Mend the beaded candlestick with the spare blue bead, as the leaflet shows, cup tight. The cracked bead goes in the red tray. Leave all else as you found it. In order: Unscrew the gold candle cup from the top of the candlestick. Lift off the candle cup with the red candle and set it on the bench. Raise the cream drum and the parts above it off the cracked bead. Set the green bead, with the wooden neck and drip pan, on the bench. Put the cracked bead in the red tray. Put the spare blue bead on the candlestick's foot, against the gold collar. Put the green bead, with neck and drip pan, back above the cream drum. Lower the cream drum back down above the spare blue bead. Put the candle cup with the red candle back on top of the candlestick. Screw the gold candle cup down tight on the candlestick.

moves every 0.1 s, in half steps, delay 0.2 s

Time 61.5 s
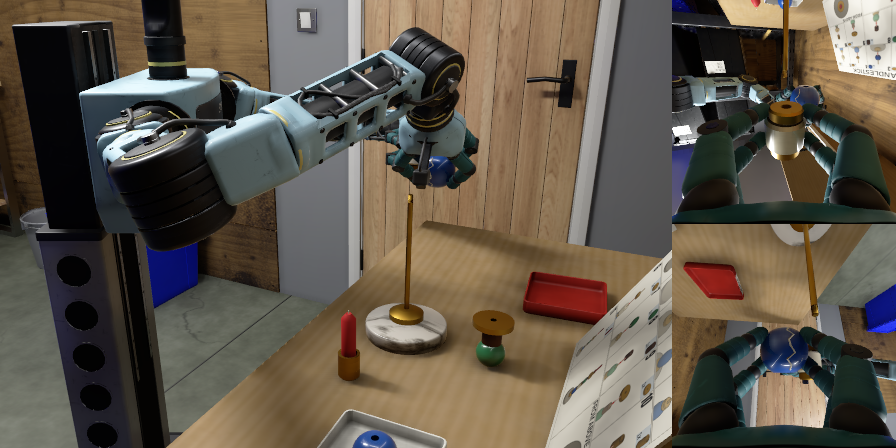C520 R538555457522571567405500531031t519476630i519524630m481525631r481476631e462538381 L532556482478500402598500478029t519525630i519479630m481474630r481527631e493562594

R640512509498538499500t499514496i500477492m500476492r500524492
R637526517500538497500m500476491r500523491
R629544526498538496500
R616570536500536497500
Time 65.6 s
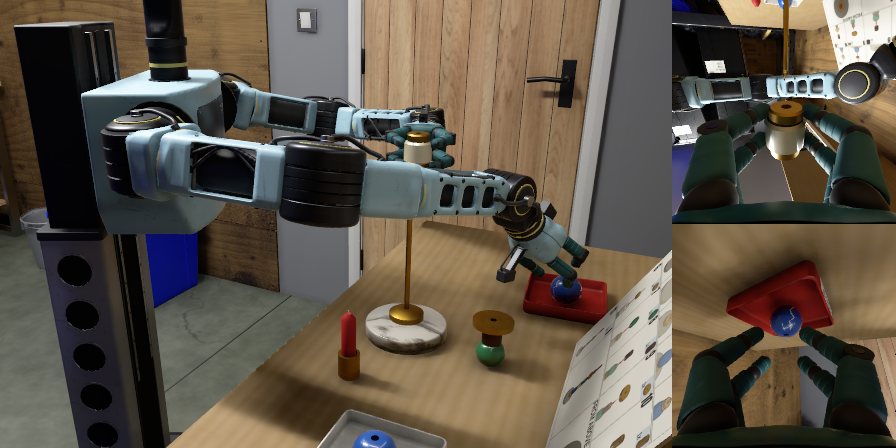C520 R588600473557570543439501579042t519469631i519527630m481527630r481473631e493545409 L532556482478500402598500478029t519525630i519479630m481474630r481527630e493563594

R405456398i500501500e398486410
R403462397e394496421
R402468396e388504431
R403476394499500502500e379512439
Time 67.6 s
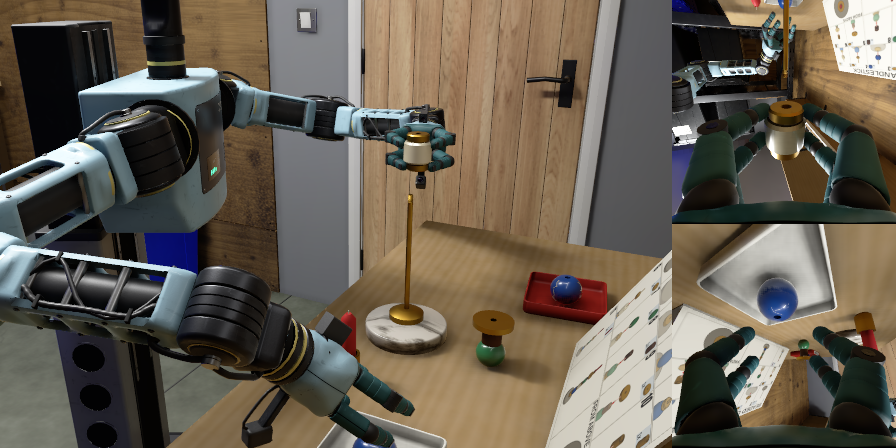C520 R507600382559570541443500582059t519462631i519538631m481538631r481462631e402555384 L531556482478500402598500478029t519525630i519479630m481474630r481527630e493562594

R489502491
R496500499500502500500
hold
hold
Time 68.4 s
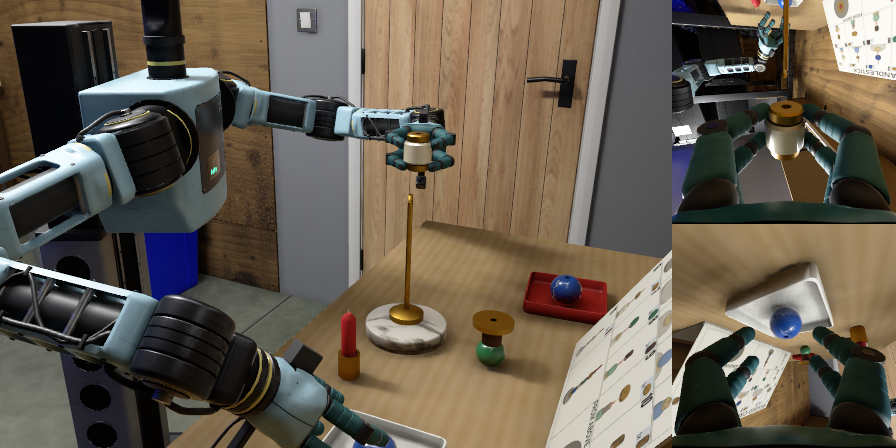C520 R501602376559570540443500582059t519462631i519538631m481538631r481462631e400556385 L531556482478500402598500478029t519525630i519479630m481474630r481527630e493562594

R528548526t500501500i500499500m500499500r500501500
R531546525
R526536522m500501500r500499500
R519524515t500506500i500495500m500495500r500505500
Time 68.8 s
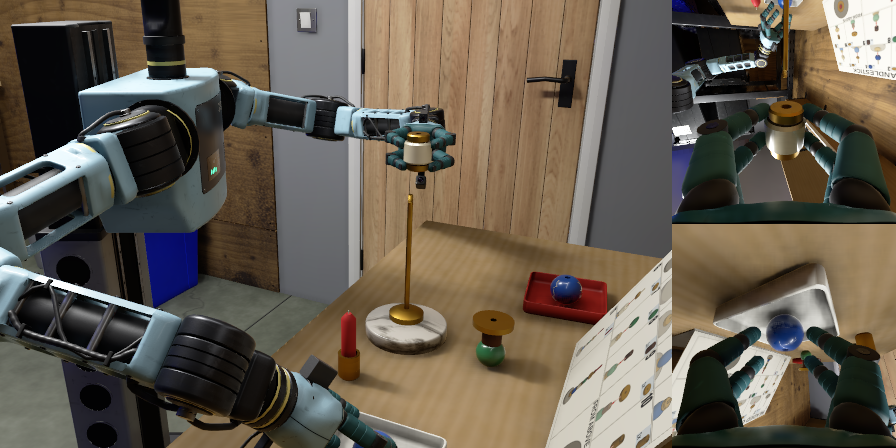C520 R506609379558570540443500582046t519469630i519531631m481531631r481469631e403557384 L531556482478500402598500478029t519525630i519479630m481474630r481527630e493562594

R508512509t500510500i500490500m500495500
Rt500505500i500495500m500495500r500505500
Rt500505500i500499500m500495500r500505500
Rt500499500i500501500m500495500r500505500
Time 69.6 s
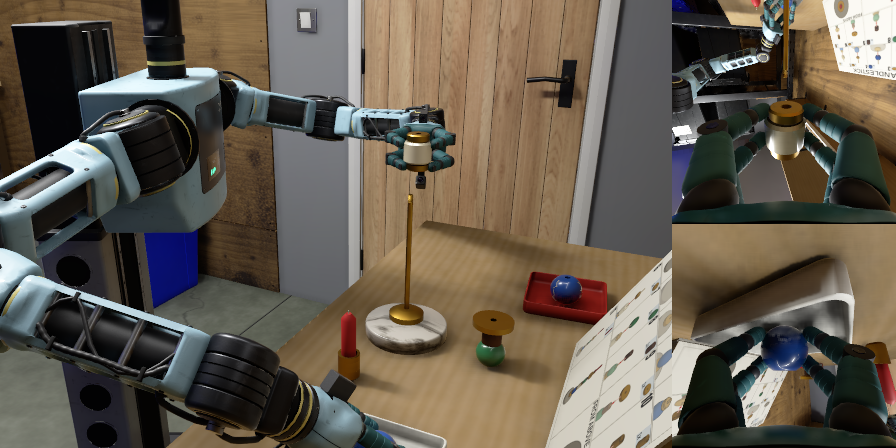C520 R510615382559570540444500583035t519474631i519525631m481525631r481476631e406557382 L531556482478500402598500478029t519525630i519479630m481474630r481527630e493562594

R499486502i500476492m500477492r500522492
R500468503
R499434507500498500500t499510498i500484496m500485496r500513496
R502404517500496500500e493494502
R507384542500488500500t499511498i500482495m500484495r500515496e501494498
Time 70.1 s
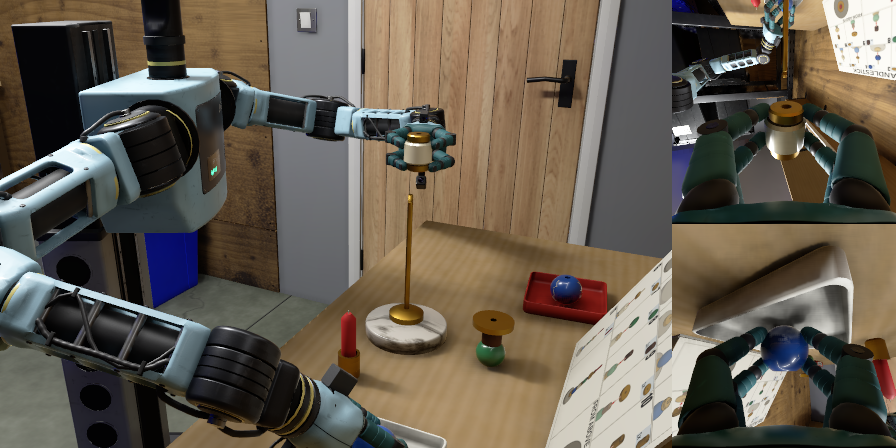C520 R510612382559570540444500583032t519476630i519525630m481524631r481478630e406556382 L532556482478500402598500478029t519525630i519479630m481474630r481527630e493562594

R513380565500482500500t500513496i500479493m500481493r500517494
R518380585500476500500t500515495i500477492m500479492r500520493
R521384595501472498500t500516495i500476491m500478492r500521492
R522386599501470498500
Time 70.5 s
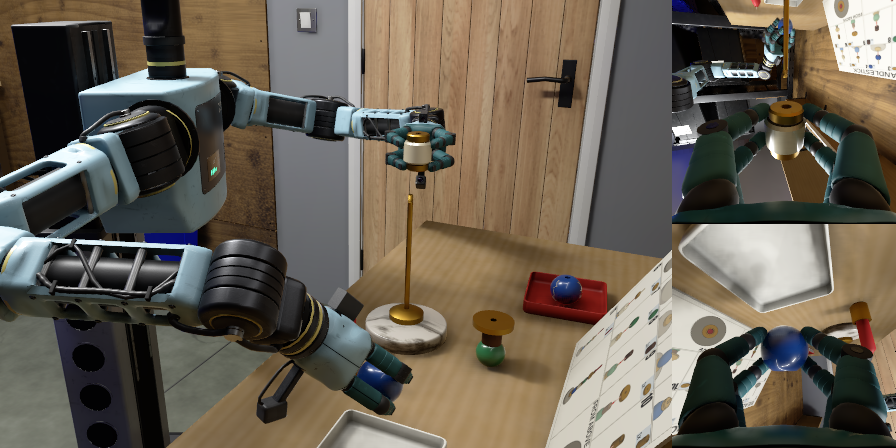C520 R511592389555571544438500578033t519476630i519525631m481524631r481478630e406555382 L531556482478500402598500478029t519525630i519479630m481474630r481527630e493562594

R523390602501470498500
R523396610501468498500
R526406617501468498500
R528422624502464501500
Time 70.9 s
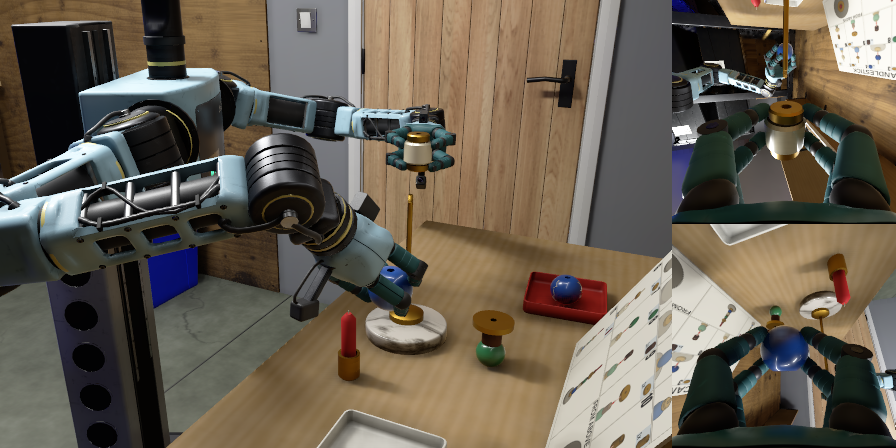C520 R515573407547571552425501566032t519476630i519524631m481524631r481478630e413552379 L531556482478500402598500478029t519525630i519479630m481474630r481527630e493562594

R528434629502462501500
R530450636503460500500
R531464639501462498500
R529478635501464498500
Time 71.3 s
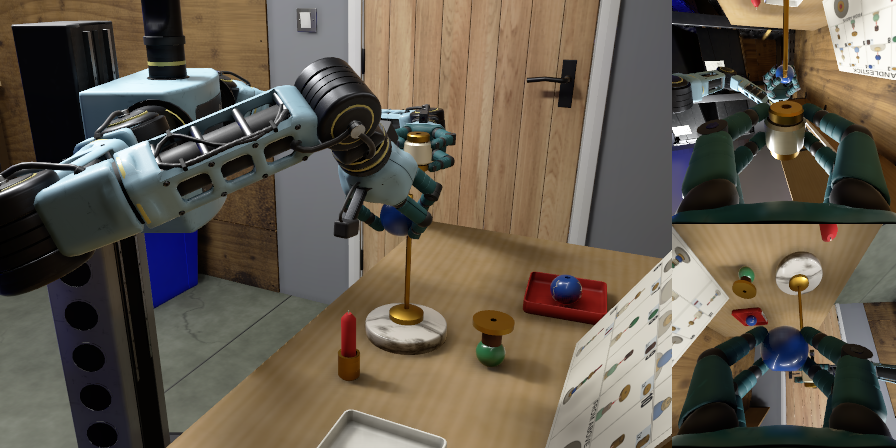C520 R520559429534571561412500548032t519476630i519524631m481524631r481478630e430546375 L532556482478500402598500478029t519525630i519479630m481474630r481527630e493562594

R525490621501466498500
R519496593501474498500e577476520
R513500563501482498500e550480515
R505498532
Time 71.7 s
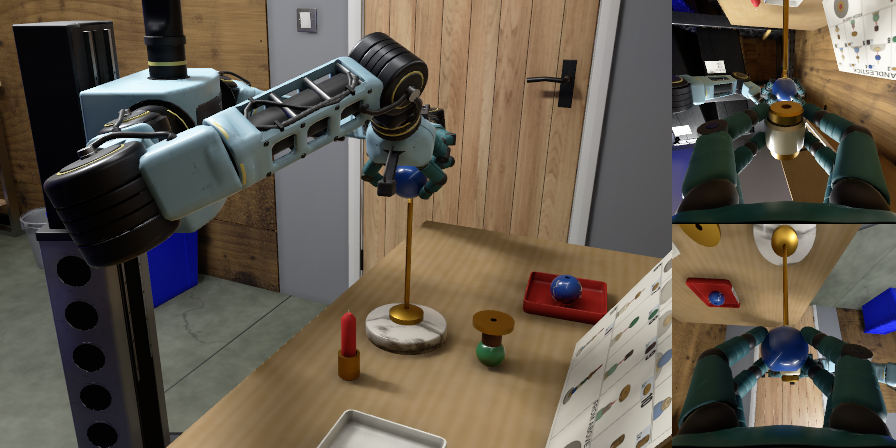C520 R525556452519571567404500528032t519476630i519524631m481524631r481478630e449540377 L532556482478500402598500478029t519525630i519479630m481474630r481527630e493562594

hold
hold
R499500502
hold
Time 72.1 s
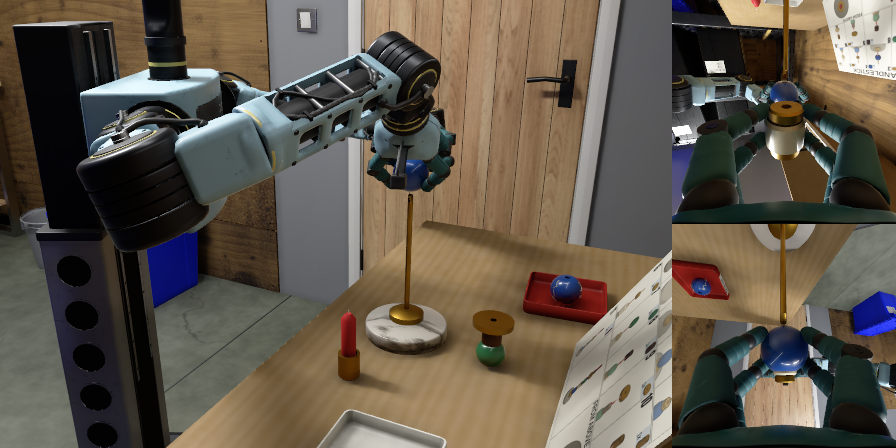C520 R526556457516571569403500522032t519476630i519524631m481524631r481478630e456538379 L531556482478500402598500478029t519525630i519479630m481474630r481527630e493562594

R499500502
R499502502
R497506500
R499512502
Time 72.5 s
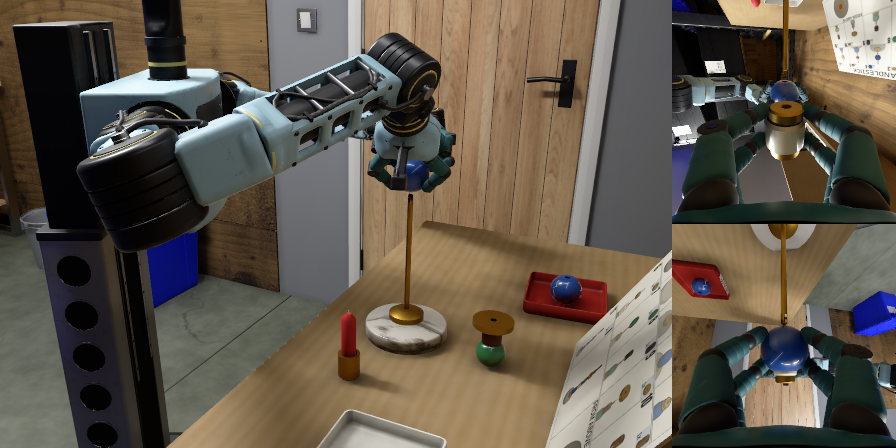C520 R526556457516571569403500523032t519476630i519524631m481524631r481478630e456538379 L532556482478500402598500478029t519525630i519479630m481474630r481527630e493562594

R499514502
R499514502
R497512500
R497508500 Lt500492499i500517493m500521494r500476491
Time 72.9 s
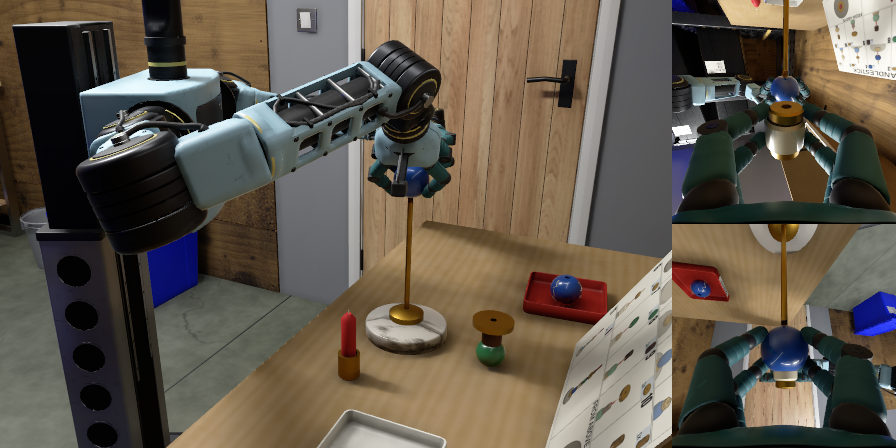C520 R527559457516571569403500523032t519476630i519524631m481524631r481478630e456538379 L532556482478500402598500478029t519525630i519479630m481474630r481527630e493562594

hold
hold
Li500515494r500478492
hold
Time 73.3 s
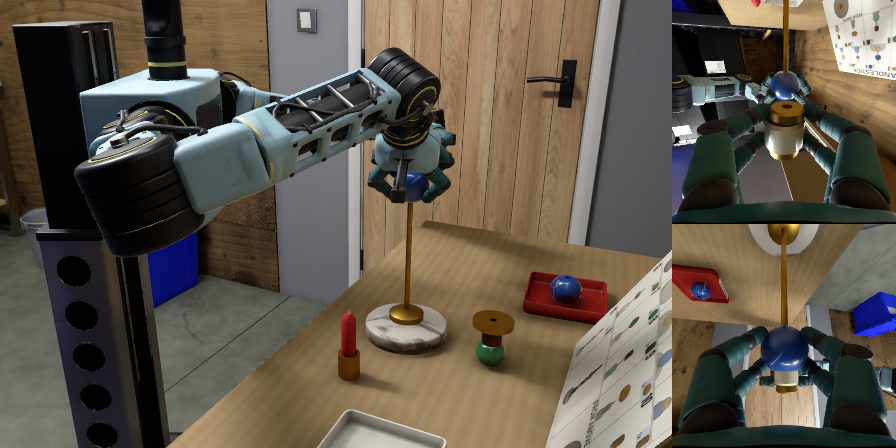C520 R527560457516571569403500523032t519476630i519524631m481524631r481478630e455539379 L531556482478500402598500478029t519526630i519480629m481473631r481526630e493562594

hold
R499506502
R499518502
R496538502
R496556502 Lt500490498i500514495m500524493r500479493
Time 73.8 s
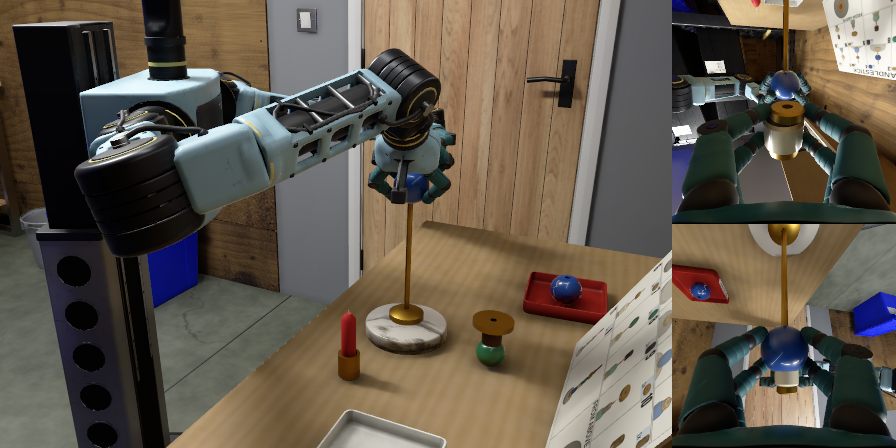C520 R527561457516571569403500523032t519476630i519524631m481524631r481478630e455539379 L531556482478500402598500478029t519526630i519480629m481473631r481526630e493562594

R496578502
R499594502i501476491m501478492r501520493
R497602500
R497606500
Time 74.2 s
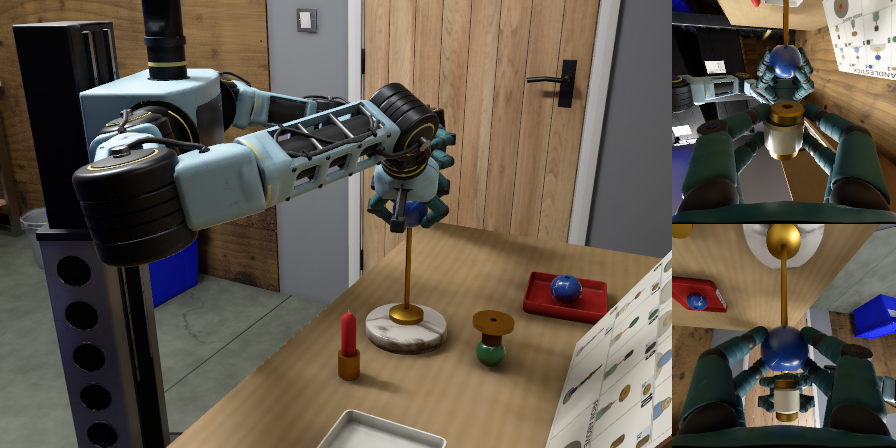C520 R527572457516571569403500523032t519476630i519524631m481524631r481478630e454541378 L532556482478500402598500478029t519526630i519480629m481473631r481526630e493562594

R497604500
R497602500
R497588500
R496572502e512508502
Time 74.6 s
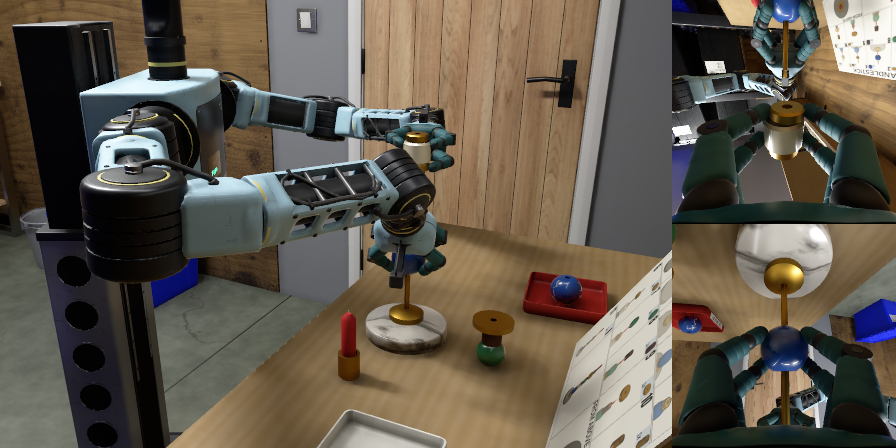C520 R527591457516571569403500522032t520476630i519524631m481524630r481478630e454545378 L532556482478500402598500478029t519526630i519480629m481473631r481526630e493562594

R496548502
R497530500500500500500t499511497i501482494m501483494r501515495
R499514502t500504499i500494498m500494498r500505498
Rt500499500i500501500m500501500r500499500
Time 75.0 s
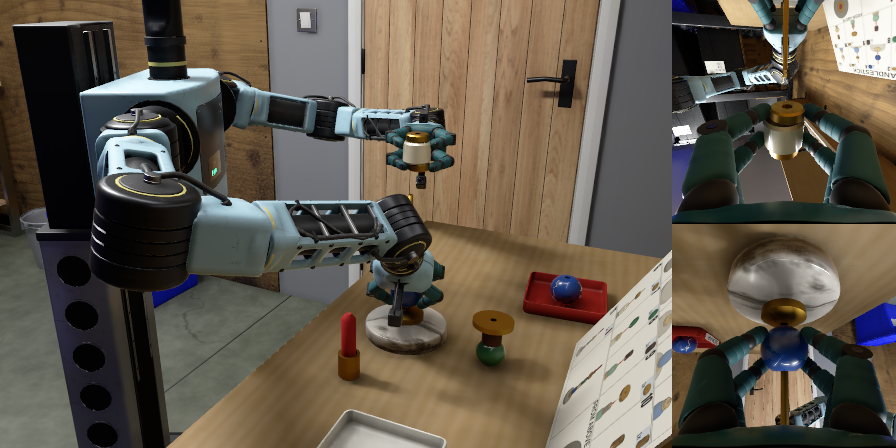C520 R527603457516571569403500522032t520476630i519524631m481524630r481478630e455547378 L532556482478500402598500478029t519526630i519480629m481473631r481526630e493562594

Rt500497500i500503500m500503500r500497500
Rt500495500i500505500m500505500r500495500
Rt499483500i500516500m500517500r500482500
Rt499485500i500516500m500518500r500481500
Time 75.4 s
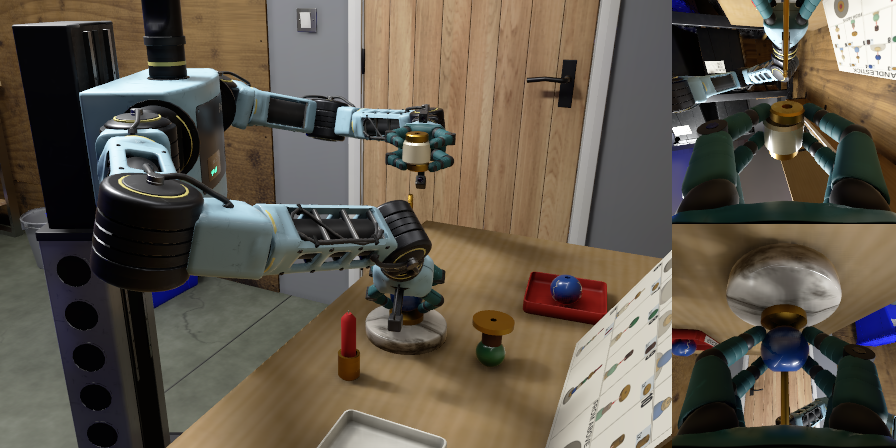C520 R527604457516570569403500522036t520474630i519527631m481526631r481476630e455548379 L531556482478500402598500478029t519526630i519480629m481473631r481526630e493562594

Rt499490500i500511500m500512500r500487500
Ri500504500m500504500r500495500
R497494497 L497498500
R495486488m500499500 L497498497t500490497m500524491
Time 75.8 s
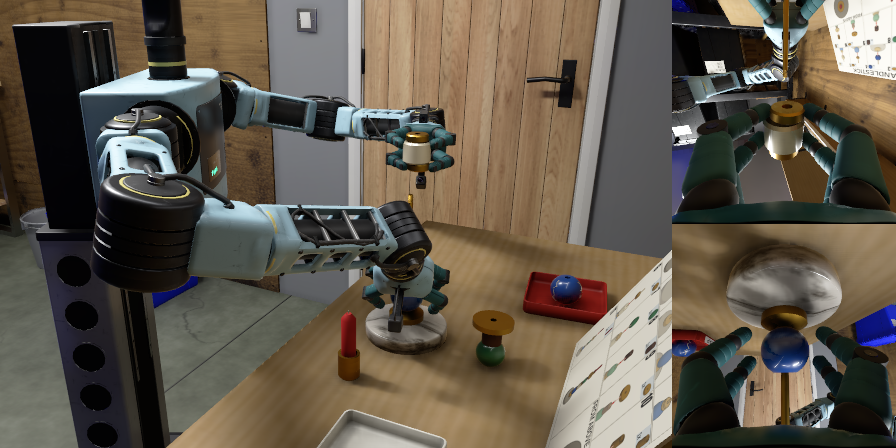C520 R527605457516570569403500522066t519459631i519541631m481542631r481459631e455548379 L531556482478500402598500478029t519526630i519480629m481473631r481526630e493562594

R496472473497500500500i500499500 L495498491
R498454455492500501500 L492498481
R515450445481500505500 L492500472
R539460447462498508500 L490500465
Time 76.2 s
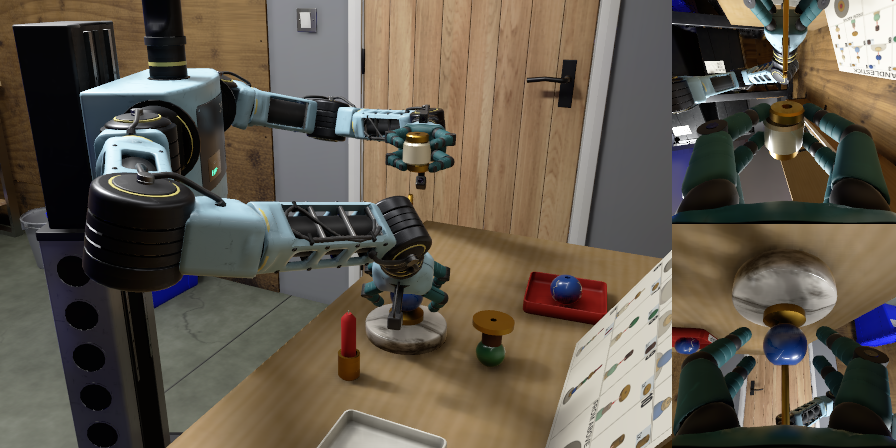C520 R526602454516571569403500523066t519459631i519541631m481542631r481458631e454547378 L531556481478500402598500478029t519525630i519480629m481473631r481526630e494562593

R569476453445498514500 L488500461
R596488462429498517500e634460561 L487500459
R608494467421498518500e646450584 L489500460
R602496470423498515500e637454598 L487498459
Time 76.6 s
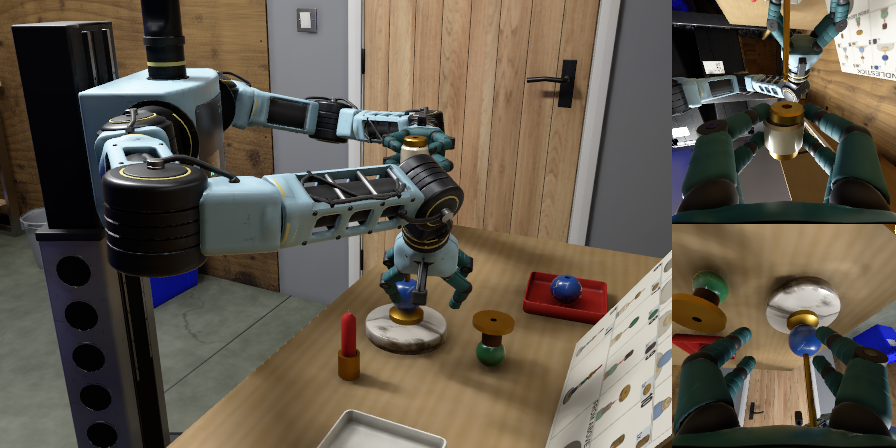C520 R534596444511586550402500521066t519459631i519541631m481541631r481458631e458545379 L530556474478500402598500478029t519525630i519480629m481473631r481526630e495563590

R584496476433500512500e612466597 L487498459
R560496484451500506500e576474578 L486498457
R535498492466500503500e548486555 L486498460
R515498497e524490530 L488498464
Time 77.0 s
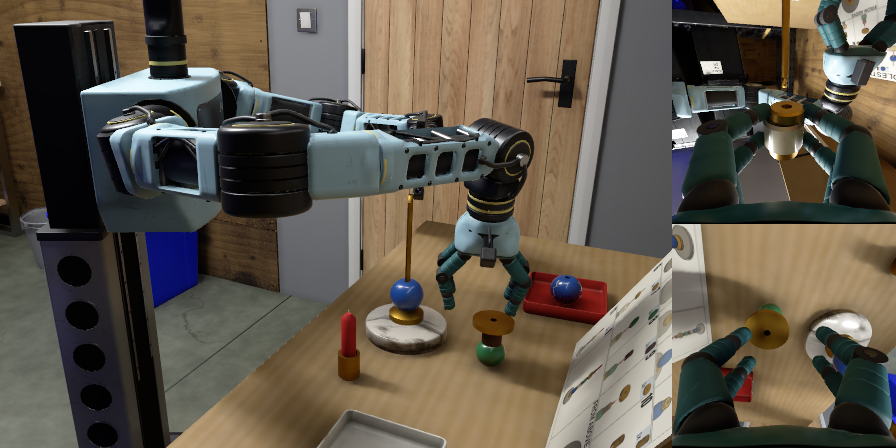C520 R551596438501599511402498520066t519459631i519541631m481541631r481458631e481537394 L528556466478500402598500478029t519525630i519480629m481473631r481526630e497563584

Re510496513 L490498471
L491500480
R499498502 L493498489
hold
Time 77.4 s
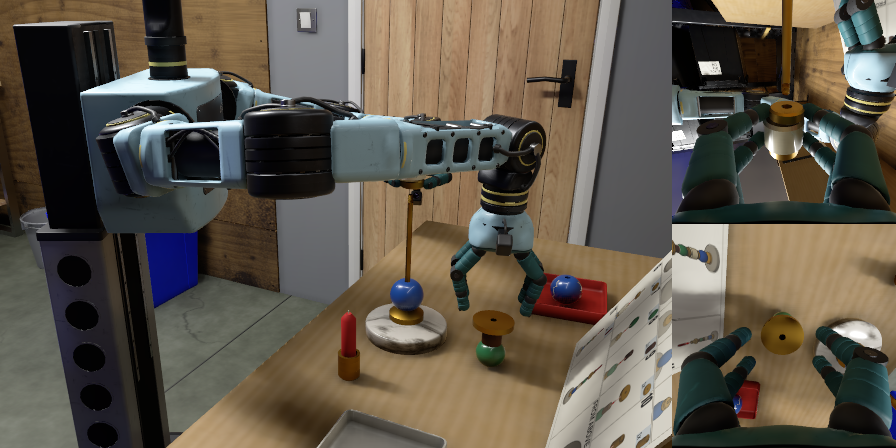C520 R554596437500600500402500520066t519459631i519541631m481541631r481458631e487535401 L527556460478500402598500478029t519525630i519480629m481473631r481526630e499563580

L497498500i500514495r500480494
hold
hold
R499510502 L497502500
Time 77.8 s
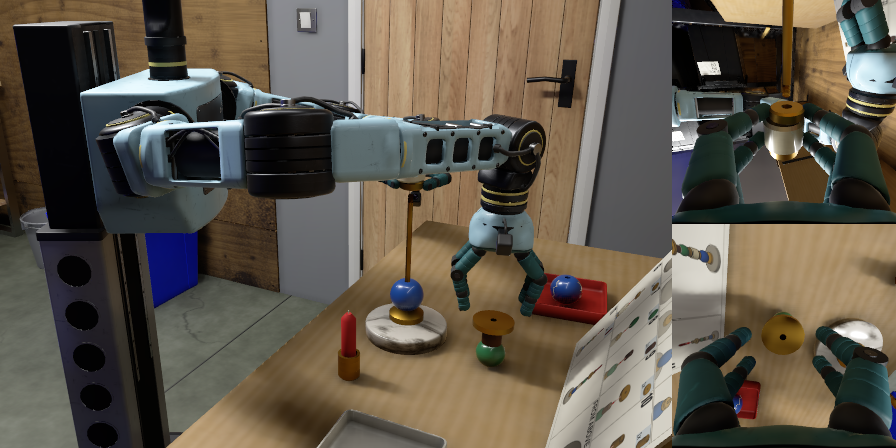C520 R555596437500600500402500520066t519459631i519541631m481541631r481458631e487535401 L526556459478500402598500478029t519525630i519480629m481473631r481526630e499563579

R499526502 L497508500
R499552502 L497514500
R497572500t500507500i500494500m500494500r500507500 L499516502
R499578502t500503500i500497500m500497500r500503500 L499516502
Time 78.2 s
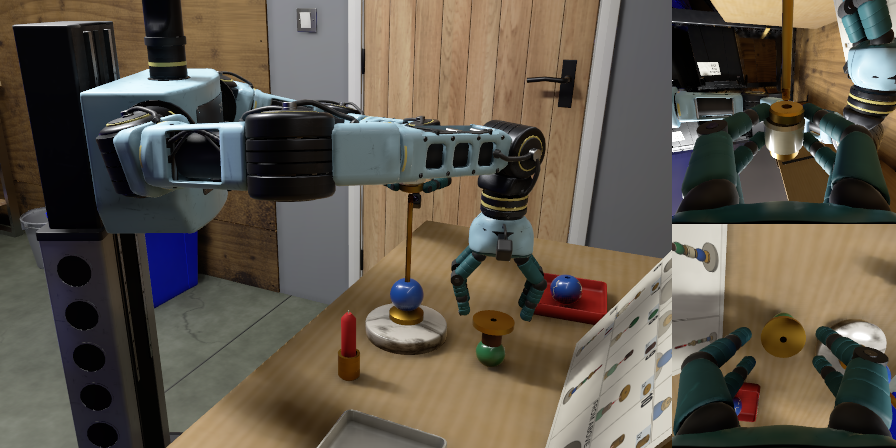C520 R555599437500600500402500520066t519459631i519541631m481541631r481458631e487536401 L526557459478500402598500478029t519525630i519479629m481474631r481526630e499563578

R496570502t500508500i500489500m500489500r500512500 L497514500
R496556502i500495500m500495500r500505500 L497510500
R497542500t500510500i500490500m500490500r500510500
R499524502t500512500i500488500m500488500r500512500 L499500502
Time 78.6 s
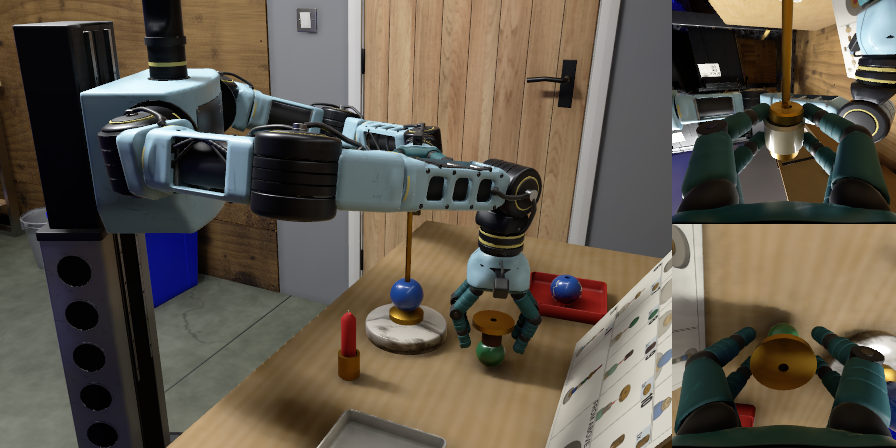C520 R555611437500600500402500520057t519463631i519536631m481537631r481463631e488541402 L526560459478500402598500478029t519525630i519479629m481474631r481526630e499565578

Rt500512500i500488500m500488500r500512500
Rm500491500
Rt500504499i500492498m500492498r500507498
Rt500509497i500486495m500486495r500514495
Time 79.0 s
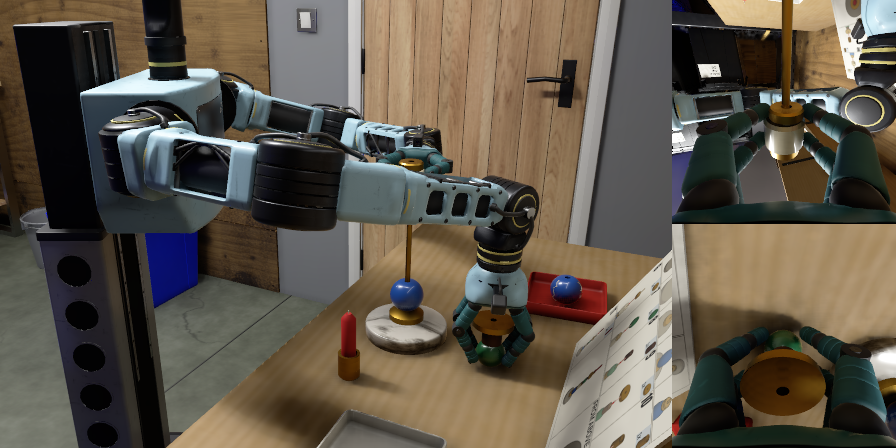C520 R555617437500600500402500520031t519477631i519524631m481524631r481476631e489544402 L526561459478500402598500478029t519525630i519479629m481474631r481526630e499565578

Rt500510496i500484494m500485494r500516494
Rt500508497m500488496r500514495
Rt500507498
hold
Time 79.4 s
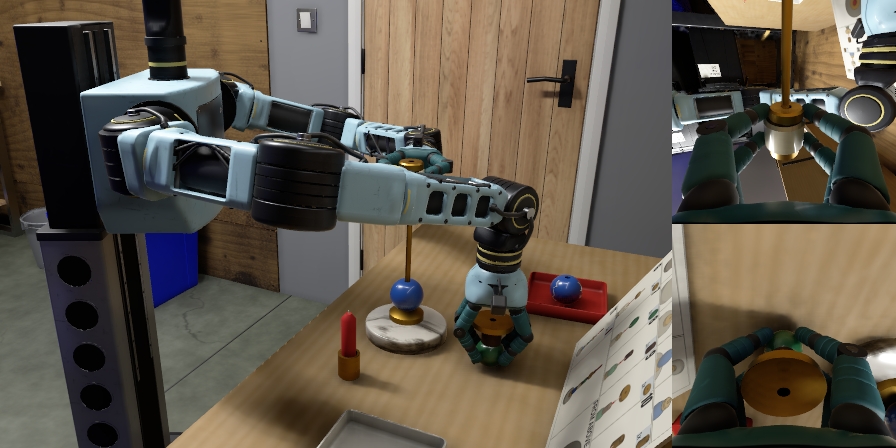C520 R555617437500600500402500520021t519482629i519519630m481517629r481481630e489544402 L526561459478500402598500478029t519525630i519479629m481474631r481526630e499565578

R499496502
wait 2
L497504500
R497494500 L497512500
R497484500 L499524502
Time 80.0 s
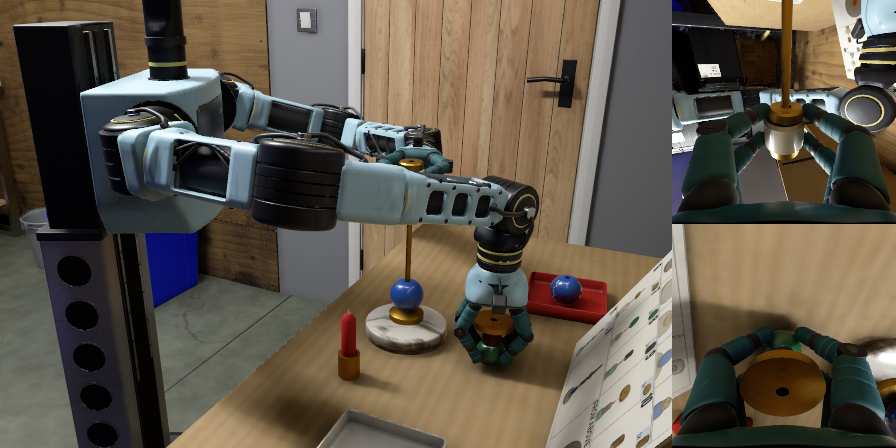C520 R555617437500600500402500520021t519482630i519519630m481516629r481482630e489544402 L526561459478500402598500478029t519525630i519479629m481474631r481526630e499565578

R497468500 L499534502
R495442503e500474500 L497544500
R492414506e493460496 L497550500
R487388510t499509497i500483494m500488496r500515495 L496556502
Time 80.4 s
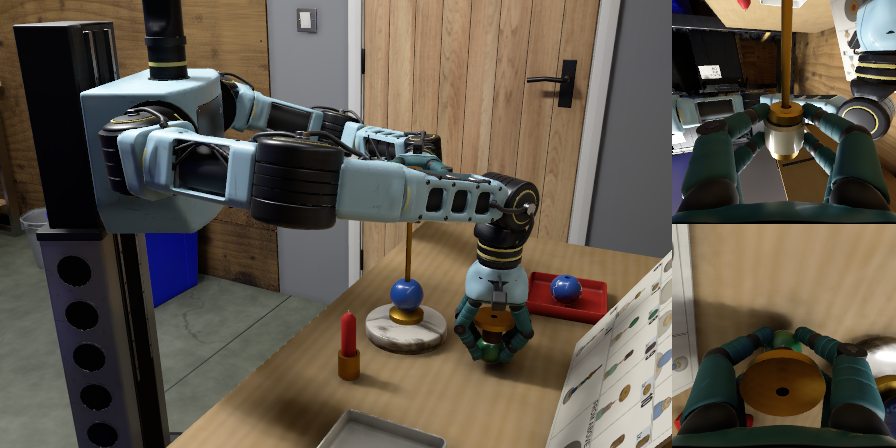C520 R555615437500600500402500520021t519482630i519519630m481516629r481482630e488543402 L526565459478500402598500478029t519524630i519479629m481474631r481526630e498567578

R481372513t499510496i500481492m500486494r500517493 L496564502
R478364518t499512496i500479491m500483493r500519492 L497574500
R475362518e489448504 L497584500
R475362518 L496582502
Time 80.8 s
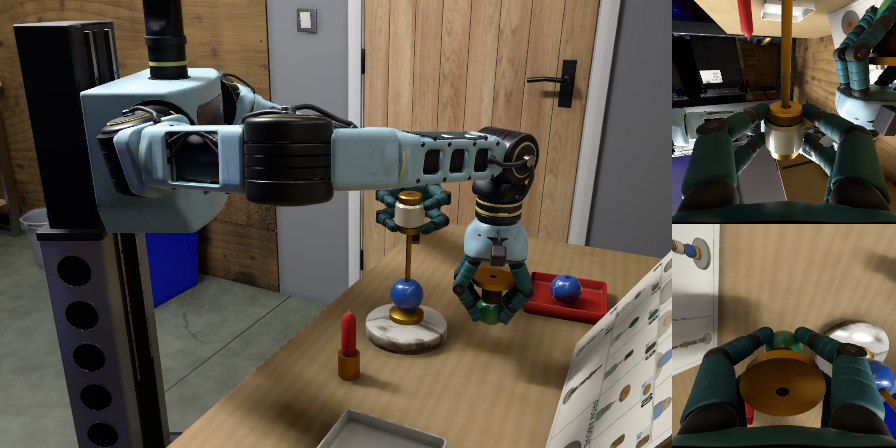C520 R553597438501600500402501520020t519482630i519519630m481516629r481482630e486536400 L526575459478500402598500478029t519524630i519479629m481474630r481527630e496573577

R475364518 L497574503
R468372523 L497554500
R458386533 L497534500
R439416546e488464505 L499516502
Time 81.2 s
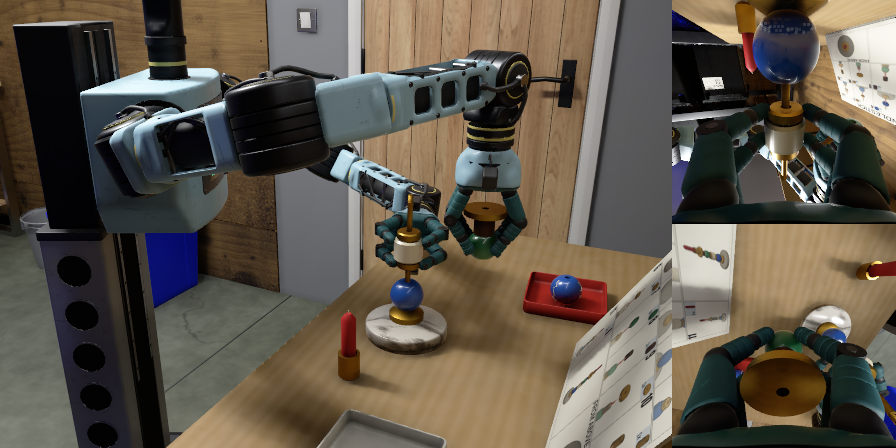C520 R549573441501600500402501520019t519482630i519518630m481516629r481482630e484527400 L526589459478500402598500478029t519524630i519479629m481474630r481527630e493580574

R422444557e484470500
R414472564e484480494
R415488562e488490493
R432498551e493494496
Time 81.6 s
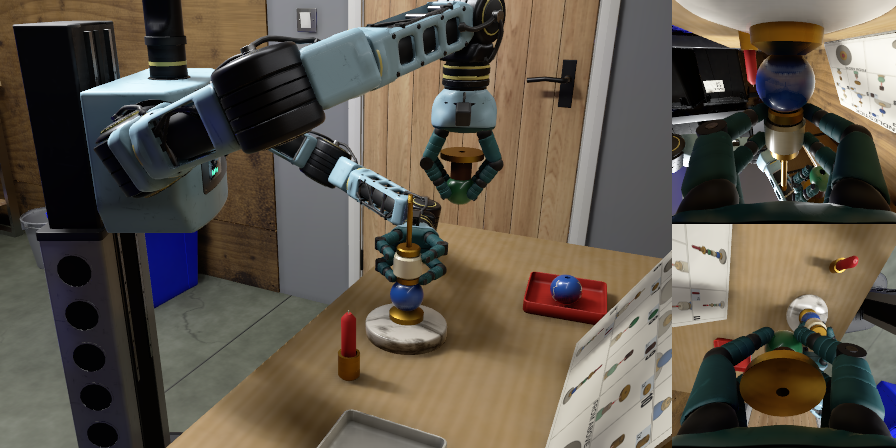C520 R542558447501600500402501520019t519482630i519518630m481516629r481482630e482520401 L526594458478500402598500478029t519524630i519479629m481474630r481527630e492582572

R452500536
R473500520
hold
hold
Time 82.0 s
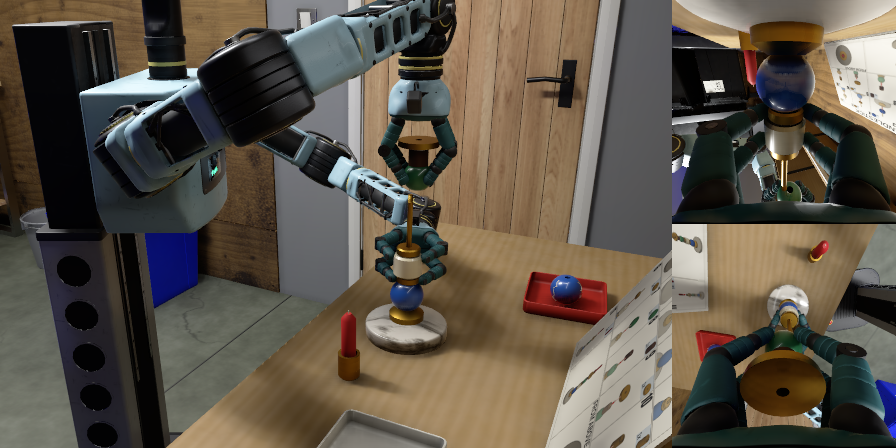C520 R528556457501600499402501520019t519483630i519518630m481516629r481482630e479519400 L526594458478500402598500478029t519524630i519479629m481474630r481527630e492582572

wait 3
R497498503
R497500503
hold
hold
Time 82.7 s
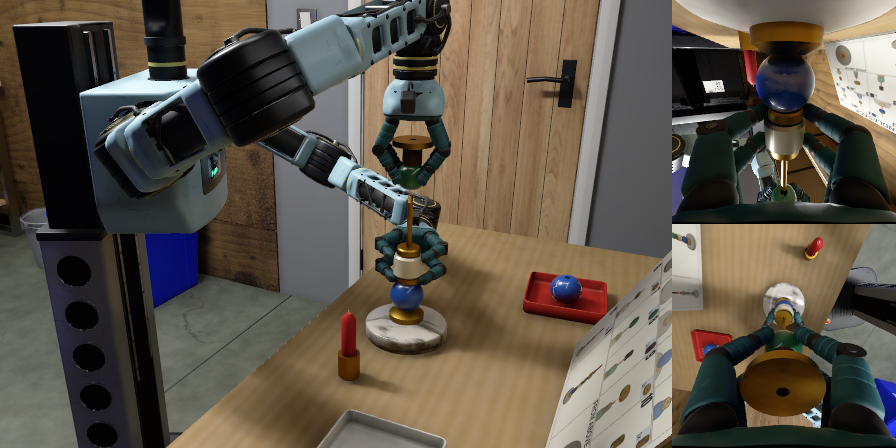C520 R526556458500600500402500520019t519483630i519518630m481516629r481482630e479519400 L526594458478500402598500478029t519524630i519479629m481474630r481527630e492582572

hold
R497502500
R497506500
R497512500
R499514502
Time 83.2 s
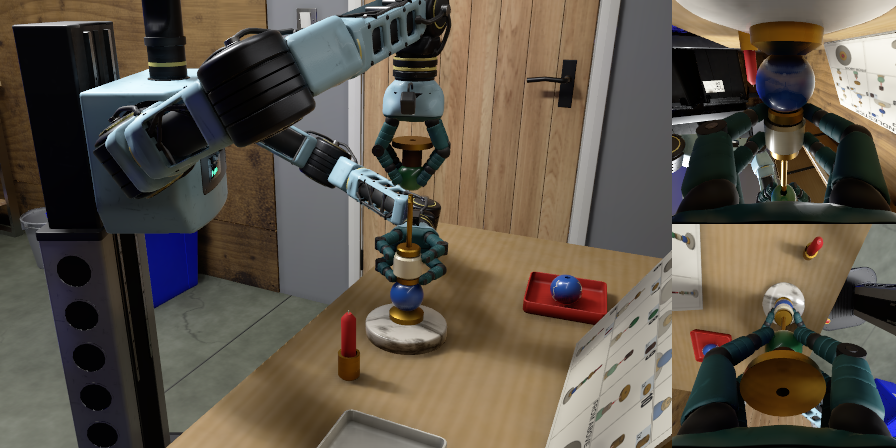C520 R526557458500600500402500520019t519483630i519518630m481516629r481482630e480519400 L526594459478500402598500478029t519524630i519479629m481474630r481527630e492582572

R499514502
R499512502
R496508502
hold
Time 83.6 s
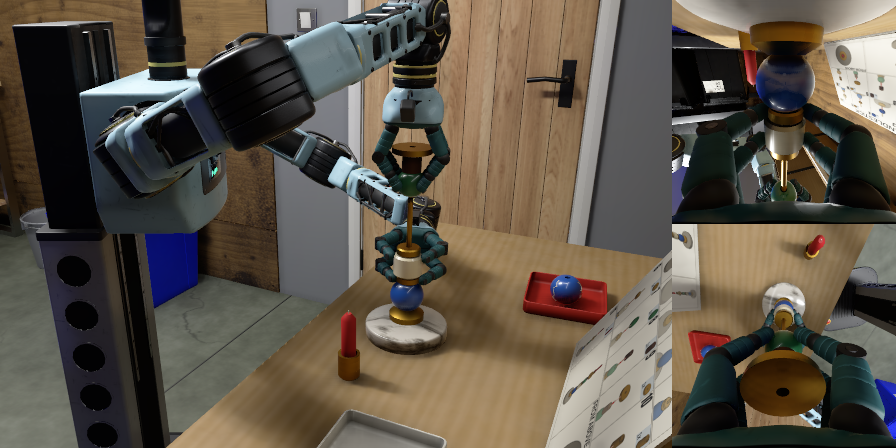C520 R526559458500600500402500520019t519483630i519518630m481516629r481482630e480520399 L526594459478500402598500478029t519524630i519479629m481474630r481527630e492582572

hold
hold
R499508502
R499518502
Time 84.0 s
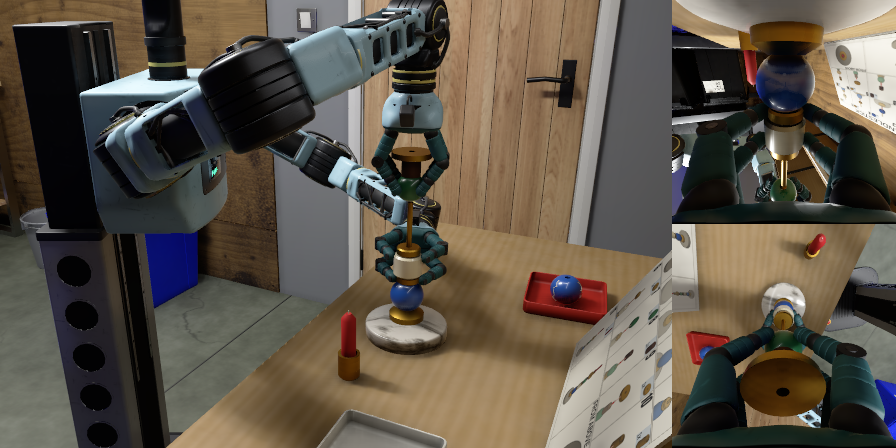C520 R526561458500600500402500520019t519483630i519518630m481516629r481482630e480520399 L526594459478500402598500478029t519524630i519479629m481474630r481527630e492582572

R499534502
R499544502
R497552500 Li500515496m500524491
R497552500e501514493
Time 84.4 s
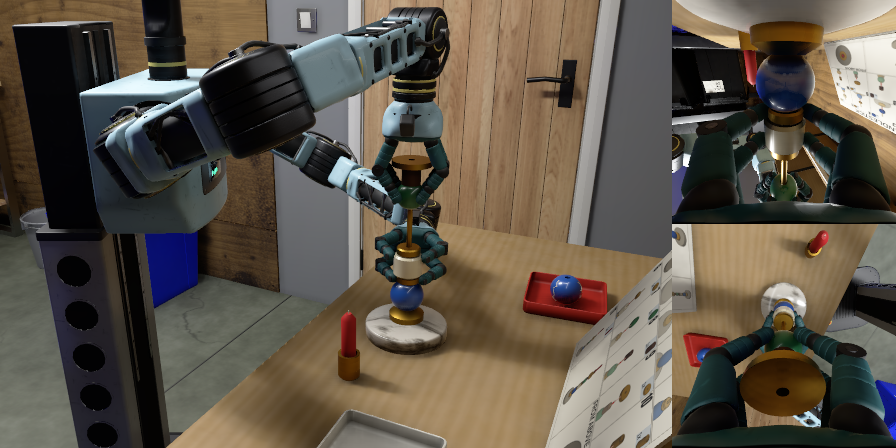C520 R526565458500600500402500520019t519483630i519518630m481516629r481482629e480522399 L526594459478500402598500478029t519524630i519479629m481474630r481527630e492582572

R497552500
R497546503
R497536503
R497526500t499508497i501485494m501488495r501514495
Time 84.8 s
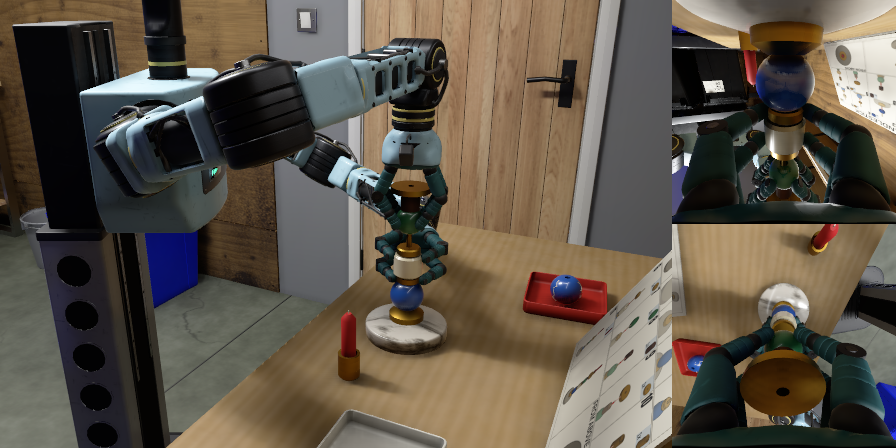C520 R526573458500600500402500520019t519483630i519518630m481516629r481482629e480525397 L526594459478500402598500478029t519524630i519479630m481474630r481527630e492582572

R497514500t500503499i500495498m500496498r500505498
Rt500499500i500501500m500501500r500499500
Rt500497500i500503500m500503500r500497500
Rt500495500i500504500m500505500r500495500
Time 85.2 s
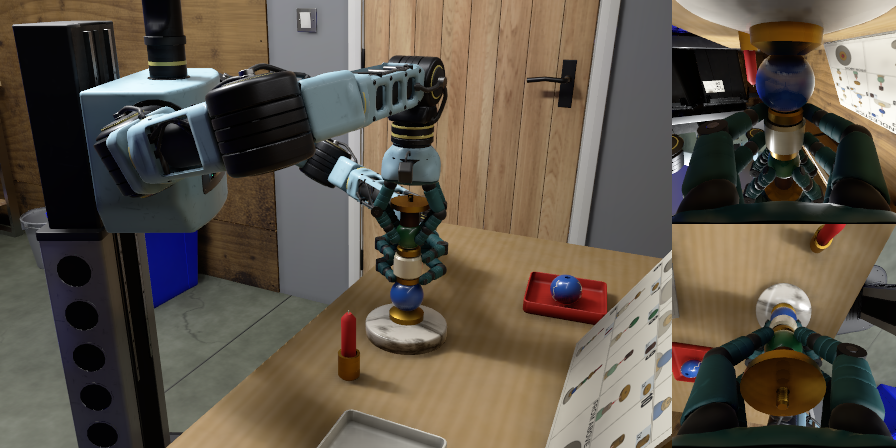C520 R526579458500600500402500520020t519482630i519519630m481516629r481482630e480527397 L526594459478500402598500478029t519524630i519479630m481474630r481527630e492582572

Rt499481501i500518501m500520501r500481501
Rt499473500i500525500m500527501r500473500
Rt499481501i500518501m500520501r500480501
Rt500493500i500509500m500510500r500491500
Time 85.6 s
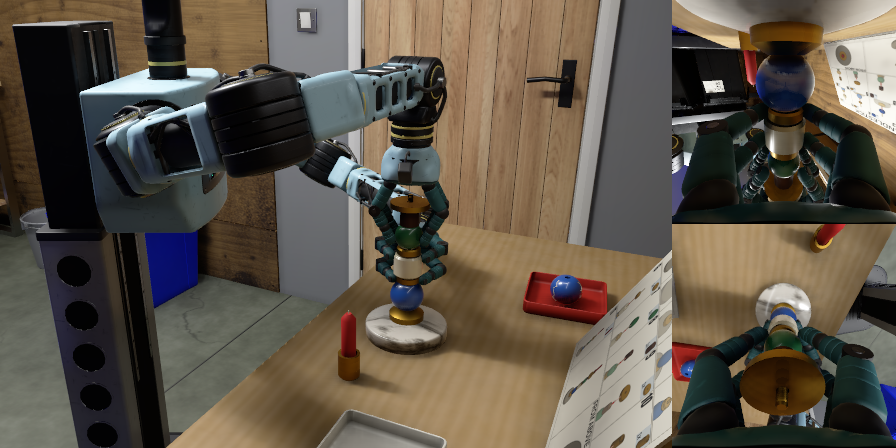C520 R526579458500600500402500520034t519474630i519525630m481523630r481475630e481527397 L526594459478500402598500478029t519524630i519479630m481474630r481527630e492582572

Rt500501500i500502500m500502500r500499500
R499490502t500502500r500501500
R499476502
R499448502
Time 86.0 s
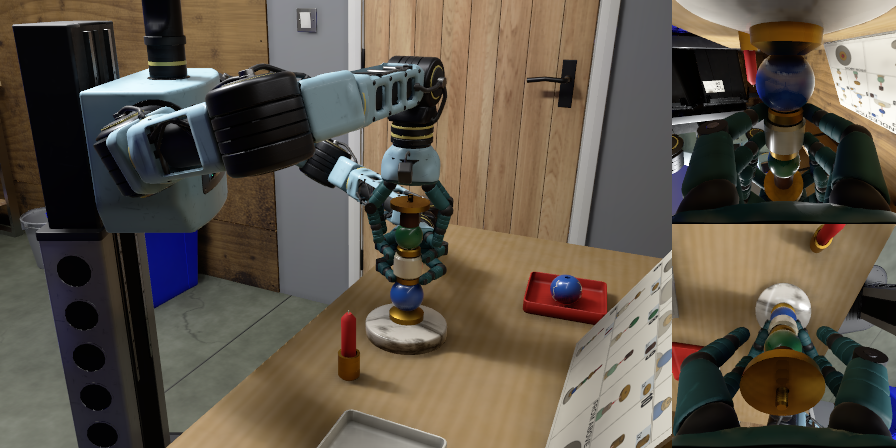C520 R526579458500600500402500520069t519457631i519542631m481542631r481457631e481527397 L526594459478500402598500478029t519524630i519479630m481474630r481527630e492582572

R497422500
R495404496e492464509
R488404490e488464505
R474422471
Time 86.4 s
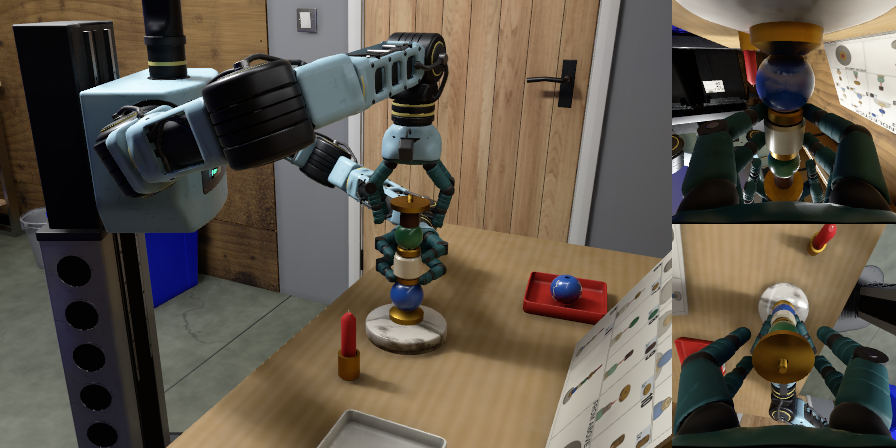C520 R526572458500600500402500520068t518458631i519542631m481542631r481458631e480525397 L526594459478500402598500478029t519524630i519479630m481474630r481527630e492582572

R457450452
R439482429
R428508415t500504500i500496500m500496500r500504500
R429542416t500505500i500490500m500495500r500505500
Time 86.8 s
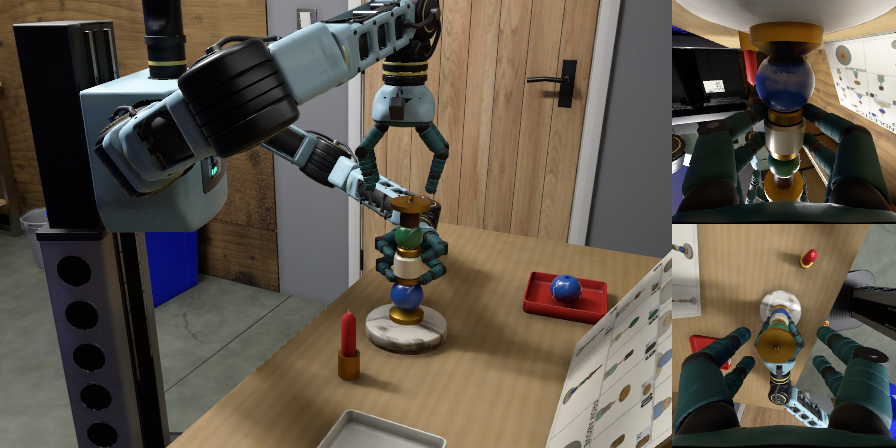C520 R521557452500600500402500520068t518458631i519542631m481542631r481458631e476520395 L526594459478500402598500478029t519524630i519479630m481474630r481527630e492582572

R439572426t500505500i500495500m500495500r500505500
R450600444t500505500i500495500m500495500r500505500
R459616456t500505500i500496500m500495500r500505500
R467616465t500504500m500495500r500505500
